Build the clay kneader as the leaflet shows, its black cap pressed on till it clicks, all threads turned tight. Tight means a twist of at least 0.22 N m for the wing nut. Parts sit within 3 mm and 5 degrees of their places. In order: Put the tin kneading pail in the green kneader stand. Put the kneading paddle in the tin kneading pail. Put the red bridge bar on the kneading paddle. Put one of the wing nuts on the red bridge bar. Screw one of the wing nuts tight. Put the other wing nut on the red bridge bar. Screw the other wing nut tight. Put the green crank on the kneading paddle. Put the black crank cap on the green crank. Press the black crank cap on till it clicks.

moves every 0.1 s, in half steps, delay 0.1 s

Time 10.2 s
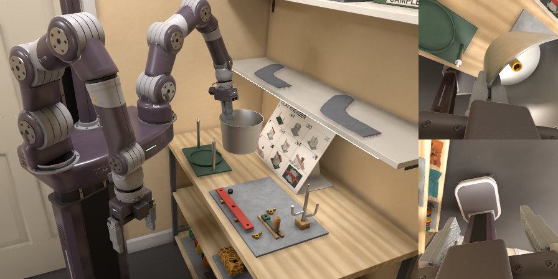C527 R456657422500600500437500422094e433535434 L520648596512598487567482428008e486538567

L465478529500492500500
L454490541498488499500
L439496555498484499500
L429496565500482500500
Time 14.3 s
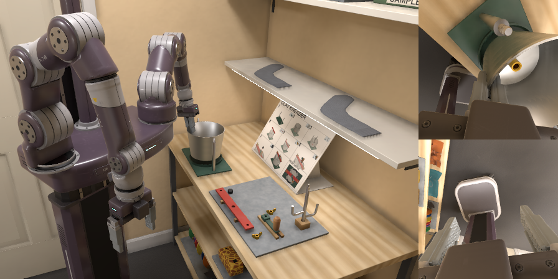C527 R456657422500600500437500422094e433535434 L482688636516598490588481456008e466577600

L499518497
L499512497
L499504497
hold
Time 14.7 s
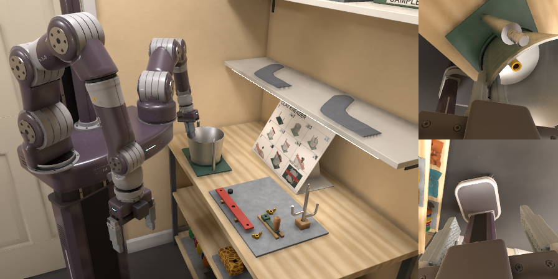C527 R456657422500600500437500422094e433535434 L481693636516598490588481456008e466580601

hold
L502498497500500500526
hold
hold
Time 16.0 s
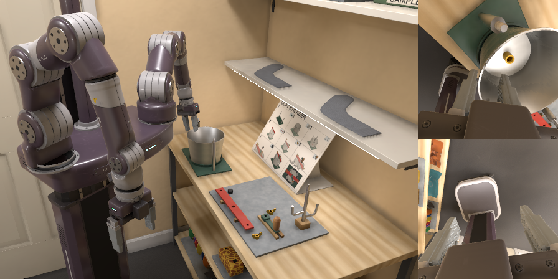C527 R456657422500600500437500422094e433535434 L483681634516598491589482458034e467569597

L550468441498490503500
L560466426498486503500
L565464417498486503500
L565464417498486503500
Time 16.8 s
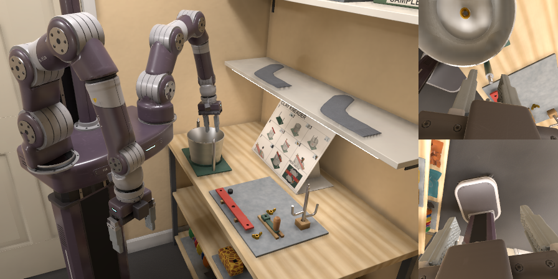C527 R456657422500600500437500422094e433535434 L510669600512599494596487477034e487550577

L569494415498484503500
L569496415498484503500
L569496415499484502500
L569494415499484502500
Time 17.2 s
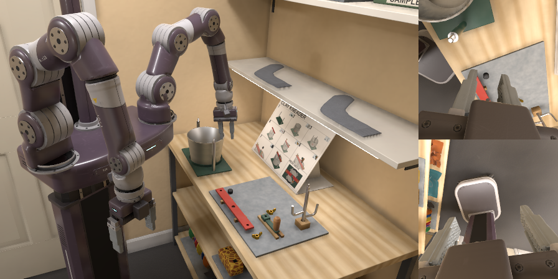C527 R456657422500600500437500422094e433535434 L525669582509599495599490489034e499547566

L569494415498484503500
L569496415499486502500
L568496416499486502500
L569494415499484502500
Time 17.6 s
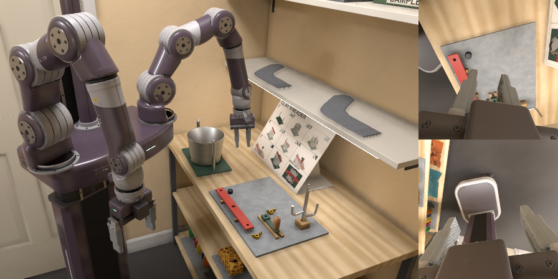C527 R456657422500600500437500422094e433535434 L540668563507600496600493501034e511546553

L569494415499484502500
L569496415499484502500
L569496415499484502500
L568494416499484502500
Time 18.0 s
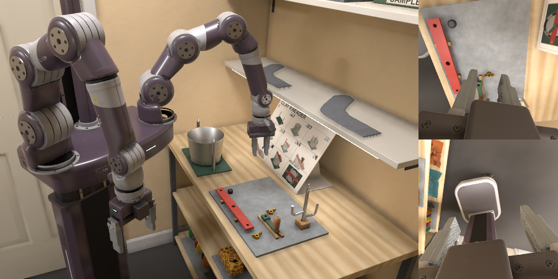C527 R456657422500600500437500422094e433535434 L555667544505600498599496513034e519549539

L567494414499484502500
L567496414499484502500
L568496416501486503500
L568494416501486503500
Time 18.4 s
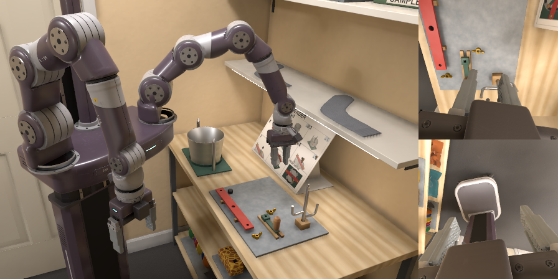C527 R456657422500600500437500422094e433535434 L570667525502600499597498525034e525555527

L566496420500484500500
L560498426500486500500
L550500436500488500500
L537502450500490500500
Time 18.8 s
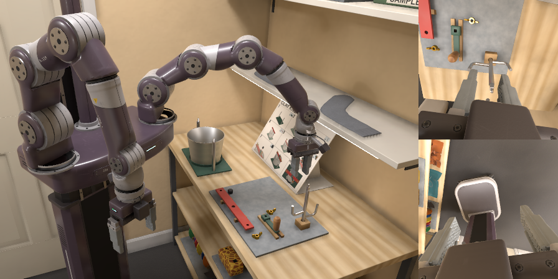C527 R456657422500600500437500422094e433535434 L583666509500600500594500535034e530564517

L526500466500494500500
L515498481
L505498491498498499500
hold
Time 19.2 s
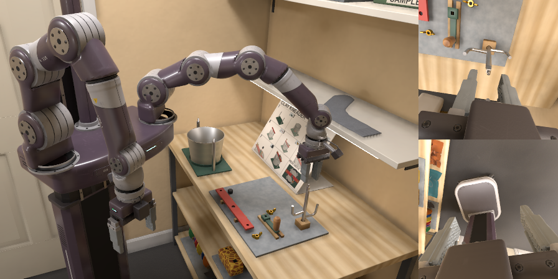C527 R456657422500600500437500422094e433535434 L587667504500600500592500538034e532568514

hold
hold
hold
L496500500
L495500502
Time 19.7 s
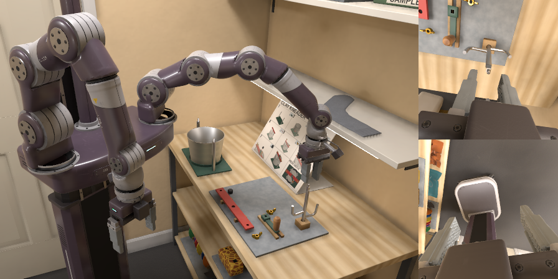C527 R456657422500600500437500422094e433535434 L587667504500600500592500538034e532569515

hold
L497496501
hold
hold
L498510499
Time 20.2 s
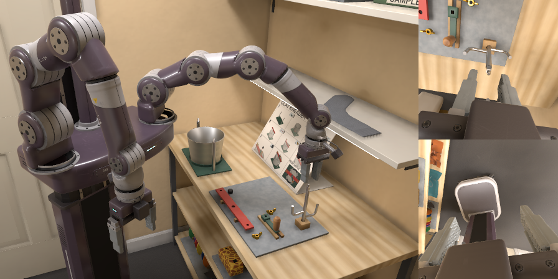C527 R456657422500600500437500422094e433535434 L587667504500600500592500538034e532568515

L498526499
L498544499
L498554499
L498556499
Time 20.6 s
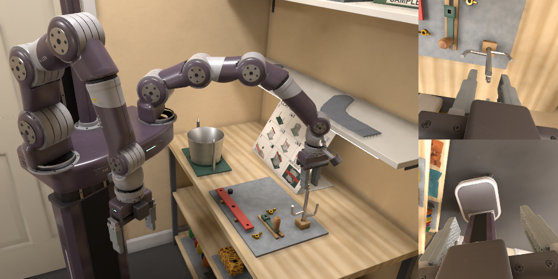C527 R456657422500600500437500422094e433535434 L587676504500600500592500538034e534576514

L500552500
L498536499
L497520501501500498500
L497508501
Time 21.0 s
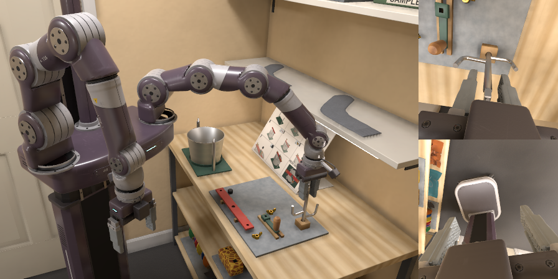C527 R456657422500600500437500422094e433535434 L588685504500600500592500538034e535583514

hold
hold
L497498498500500500466
hold
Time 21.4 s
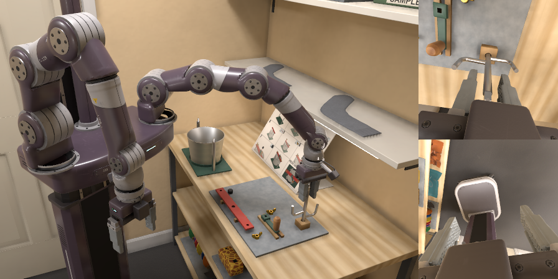C527 R456657422500600500437500422094e433535434 L588686504500600500592500538017e535584514

L497496501
hold
L497490501
L497476501
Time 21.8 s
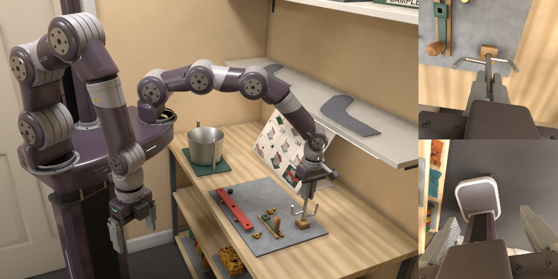C527 R456657422500600500437500422094e433535434 L588685504500600500592500538012e535583514

L497464501
L497460501
L490464510500506500500
L476472526500514500500
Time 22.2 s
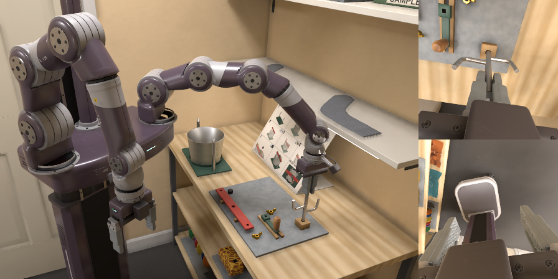C527 R456657422500600500437500422094e433535434 L587678505500600500593500536012e534577515

L463472546500524500500
L449468566502534501500
L438464578502540501500
L433462582500544500500
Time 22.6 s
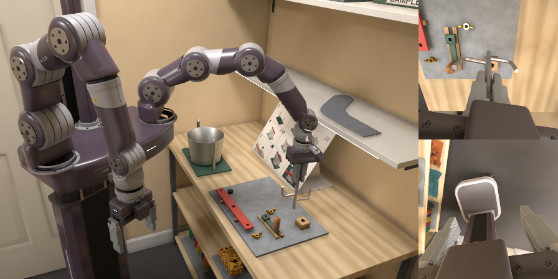C527 R456657422500600500437500422094e433535434 L577672518501600500599499513012e529563522

L433462582499544502500
L435462583501544503500
L435462583502546501500
L434462584502546501500
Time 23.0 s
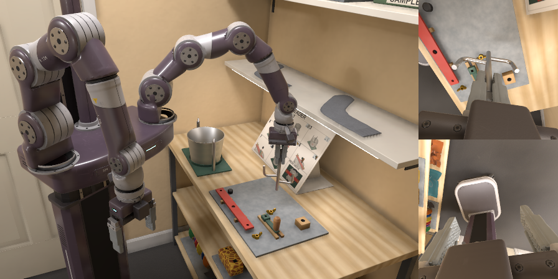C527 R456657422500600500437500422094e433535434 L564665537501600499598499479012e522551534

L434462584502544501500
L434462584502544501500
L434462584501544503500
L435464583501544503500
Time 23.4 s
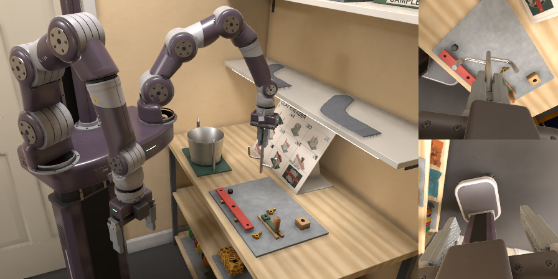C527 R456657422500600500437500422094e433535434 L550657556501600499585499447012e512542545

L435464583502546501500
L435462583502546501500
L434462584502544501500
L433462586502544501500
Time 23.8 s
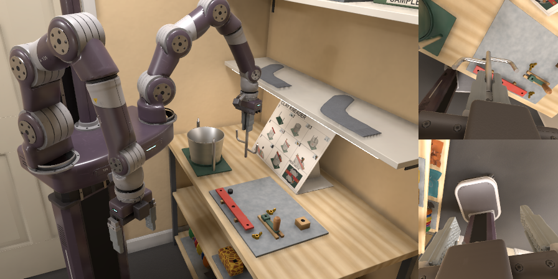C527 R456657422500600500437500422094e433535434 L536649574501600499562499421012e500535554

L434462584502544501500
L437462584502544501500
L436464585502546501500
L434468584502546501500
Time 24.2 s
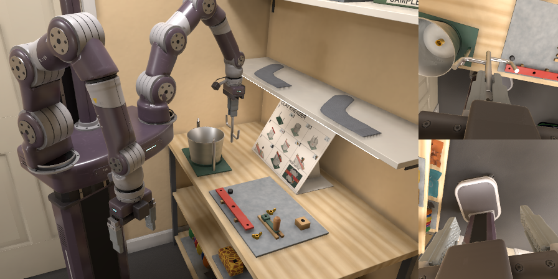C527 R456657422500600500437500422094e433535434 L523642593501600499532499405012e490532561

L438476578502542501500
L446490571502536501500
L451508567502534501500
L452528565502534501500
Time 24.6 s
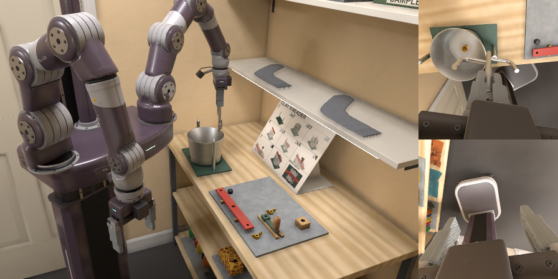C527 R456657422500600500437500422094e433535434 L511640609501600499503499400012e484533569

L450538564500534500500
L451540562500534500500
L459534553503528499500
L468524540503520499500
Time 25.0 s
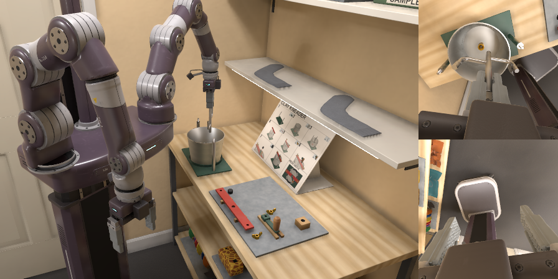C527 R456657422500600500437500422094e433535434 L501649622501600499479499402012e481541579

L479520525502514501500
L490524510502508501500
L496534503
L498546499
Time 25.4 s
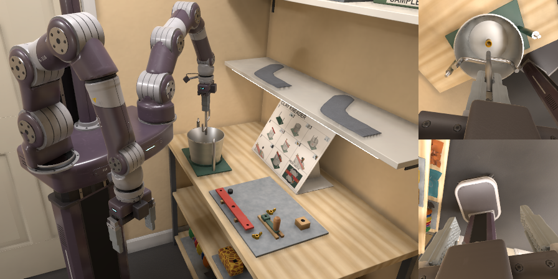C527 R456657422500600500437500422094e433535434 L498656626501600500472500404012e480545584

L499544497
L500528500
L499514497
hold
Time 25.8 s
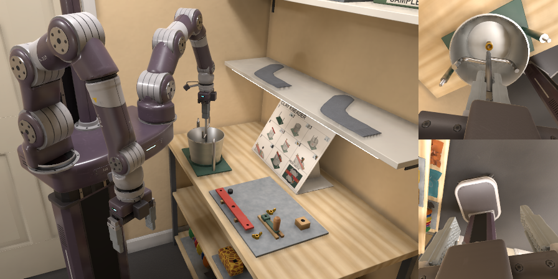C527 R456657422500600500437500422094e433535434 L498663626500600500472500404012e481550587

hold
hold
hold
hold
L498508499
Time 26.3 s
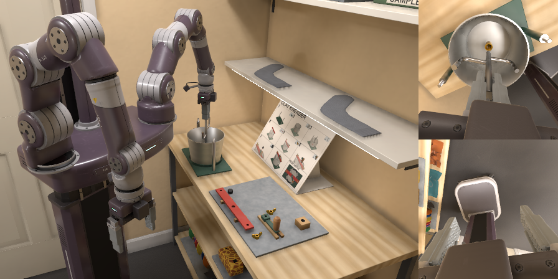C527 R456657422500600500437500422094e433535434 L498664626500600500472500404012e482551587

L498522499
L498536499
L498544499
Re499500502 L498542499e508530523
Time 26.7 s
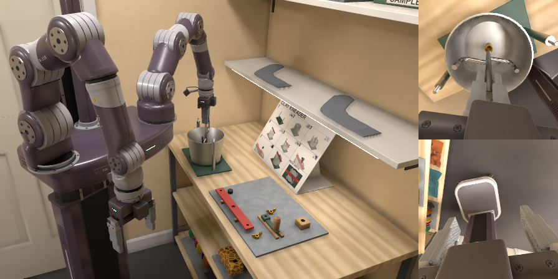C527 R456657422500600500437500422094e433535434 L498672626500600500472500404012e483556590

L499534497
L497528496
L497526496
L498524499
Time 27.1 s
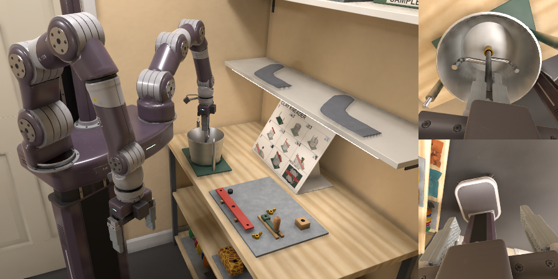C527 R456657422500600500437500422094e433535434 L498679626500600499472500404012e484562593

L498526499
L499520497
L499514497
hold
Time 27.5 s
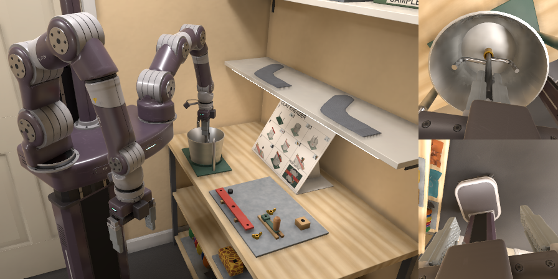C527 R456657422500600500437500422094e433535434 L498685626500600500472500404012e484566595

L499500497
hold
hold
L498500499498500499520
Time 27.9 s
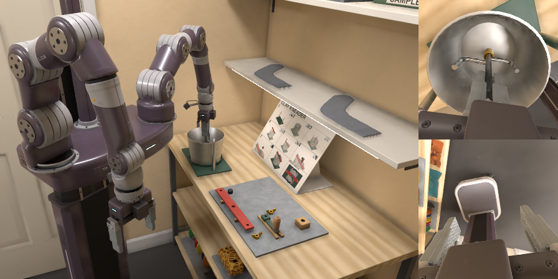C527 R456657422500600500437500422094e433535434 L498685626500600500472500404012e485566595

hold
hold
hold
hold
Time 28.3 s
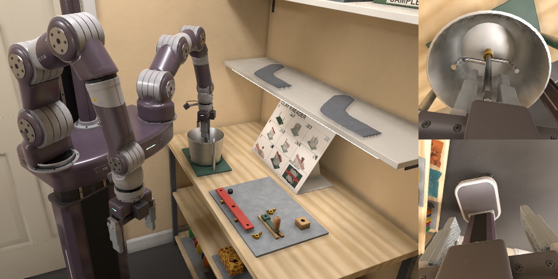C527 R456657422500600500437500422094e433535434 L498685626501600499472499404032e484567595

hold
hold
hold
L501498498
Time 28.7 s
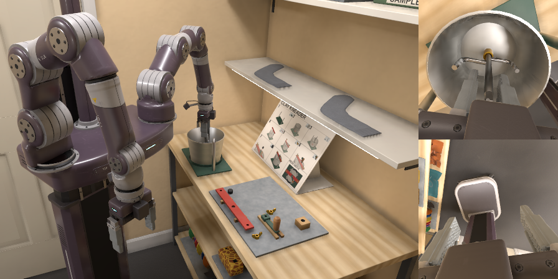C527 R456657422500600500437500422094e433535434 L498685626501600499472499404032e484567595

L502498497
hold
hold
hold
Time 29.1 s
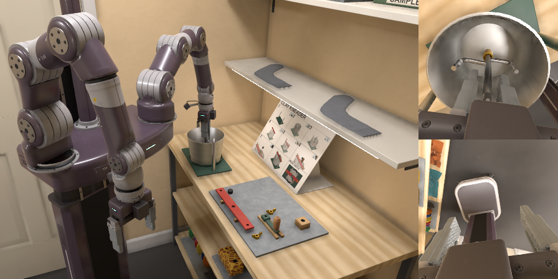C527 R456657422500600500437500422094e433535434 L498685626501600499472499404032e485567595

L499486497500500500520
L500470496
L500450491500502500500
L502432485500504500500
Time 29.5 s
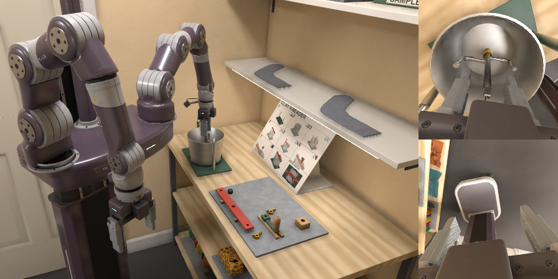C527 R456657422500600500437500422094e433535434 L499679625501600499471500404052e484561593

L505432480500506500500
L506442473500506500500
L510460458500510500500
L517476438499516502500
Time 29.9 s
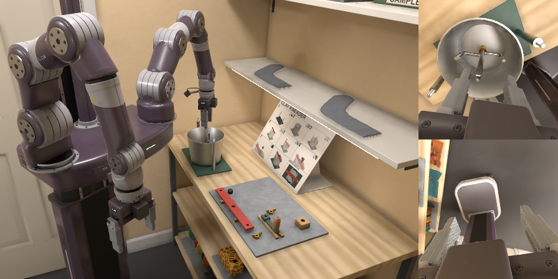C527 R456657422500600500437500422094e433535434 L500667619501600500466500406052e484550586

L523492419499522502500
L525506406500524500500
L528514401498524499500
L528518401498524499500
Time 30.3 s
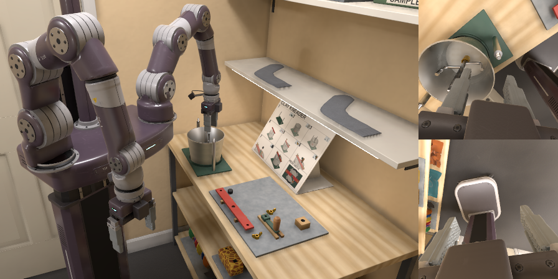C527 R456657422500600500437500422094e433535434 L506667599500600500450500413052e490545577

L525522402498526499500
L524526404498526499500
L525530406500524500500
L526534405500524500500
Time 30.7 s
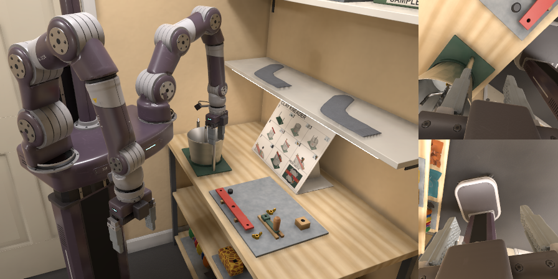C527 R456657422500600500437500422094e433535435 L511673578500600500435500424052e500548568

Re501500498 L525538406498522499500e540534442
L524540408499522497500
L526540409501524498500
L528538410498524499500
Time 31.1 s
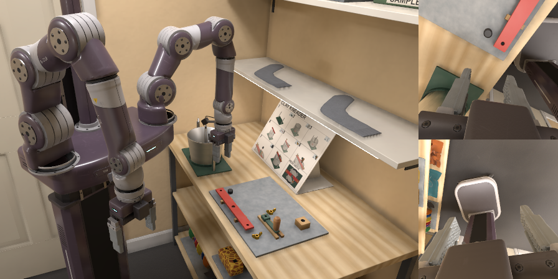C527 R456657422500600500437500422094e433535434 L516683557500600501422500437052e510556554

L527538412498522499500
L527538412498522499500
L527536416498522499500
L525532422498520499500
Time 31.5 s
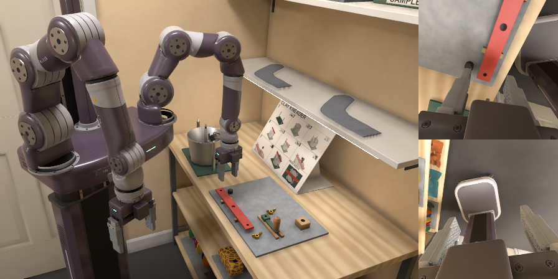C527 R456657422500600500437500422094e433535434 L521692538499600500413500452052e514565537

L520526436499516497500
L517520450499512497500
L514512467498510499500
L509506480
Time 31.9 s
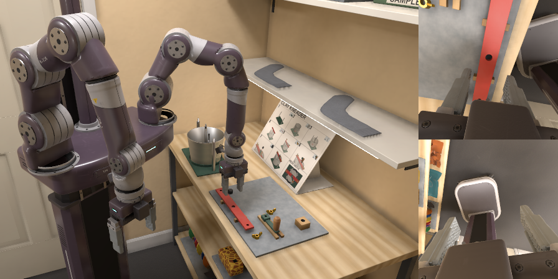C527 R456657422500600500437500422094e433535434 L525697527500600500408500461052e515570527

L503502490500502500500
hold
hold
hold
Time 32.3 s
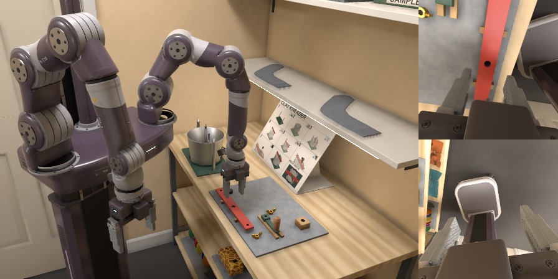C527 R456657422500600500437500422094e433535434 L525698525500600500408500462052e516571526

hold
hold
L497498501
L496498503
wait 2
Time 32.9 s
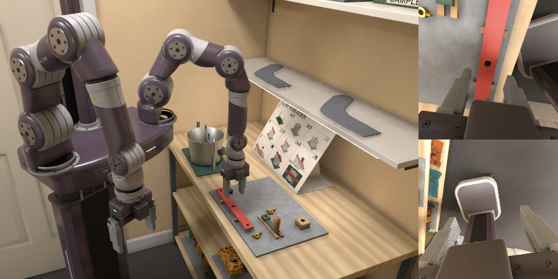C527 R456657422500600500437500422094e433535434 L525698526500600500408500462052e516571526

hold
L498510499
L498524499
L497540501
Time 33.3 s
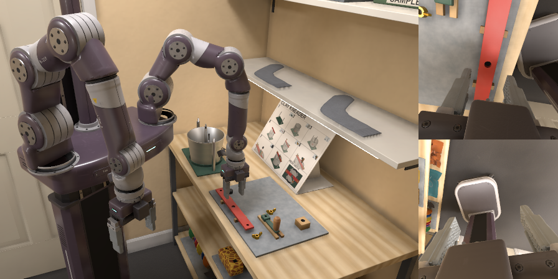C527 R456657422500600500437500422094e433535434 L525701526500600500408500462052e517574526

L499552502
L500554500
L500548500
L498534499
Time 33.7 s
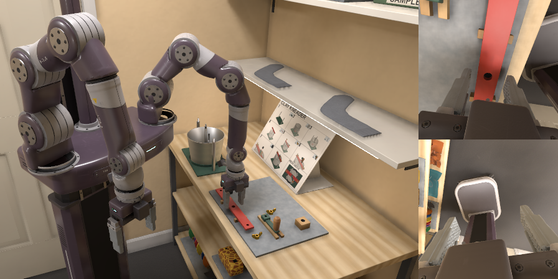C527 R456657422500600500437500422094e433535434 L526713526499600500408499462052e517586526

L497518501
L497506501
L500500500
hold
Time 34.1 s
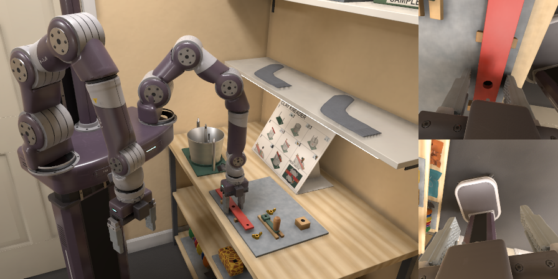C527 R456657422500600500437500422094e433535434 L526715526500600500408500462052e517589526

hold
L497498501501500498460
L497498501501500498460
L498498499498500499463
hold
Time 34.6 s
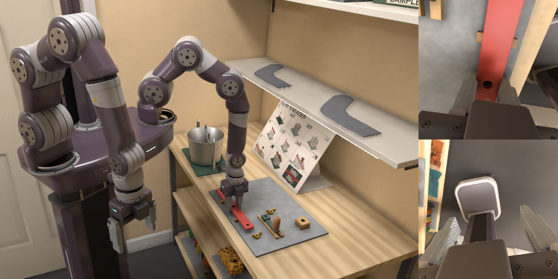C527 R456657422500600500437500422094e433535434 L526715526500600500408500462034e516589526

L497496501
L499486502
L497472505
L487454523
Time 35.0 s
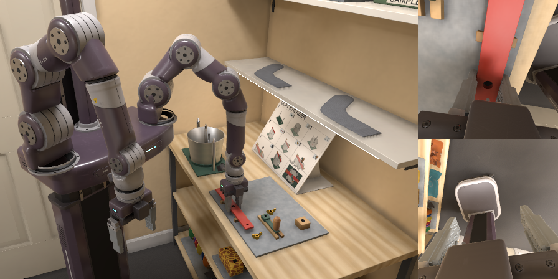C527 R456657422500600500437500422094e433535434 L526714526501600499408500462034e513586527

Re499500502 L481438542e497440533
L476428555
L471426564
L467426566502502501500
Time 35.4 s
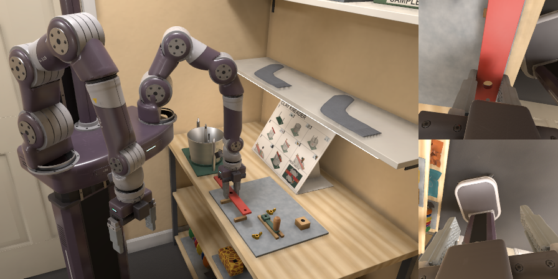C527 R456657422500600500437500422094e433535434 L522700536501600499408501462034e507572536

L467424566
L469424567
L468426569
L468430574499502502500
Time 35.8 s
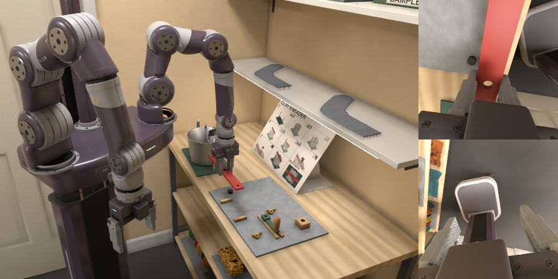C527 R456657422500600500437500422094e433535434 L516684550501600500407501463034e498556546

L467436578
L464448585
L462460589502502501500
L460470592
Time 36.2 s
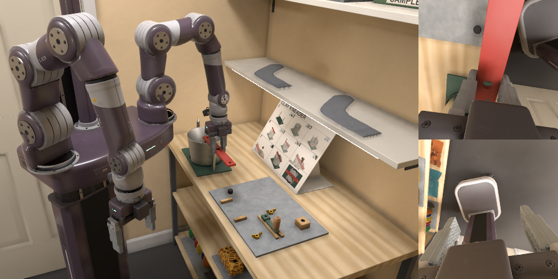C527 R456657422500600500437500422094e433535434 L509671568501600498407500464034e488548554

L459478596503502502500
L459484596
L459486596502502501500
L459488596
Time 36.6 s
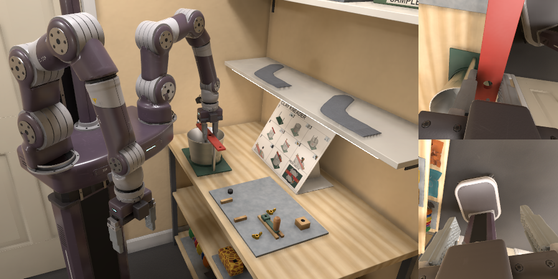C527 R456657422500600500437500422094e433535434 L501667589501600499406500466034e481548564

L459490596502502501500
L462494589
L464496581
L472498567502502501500
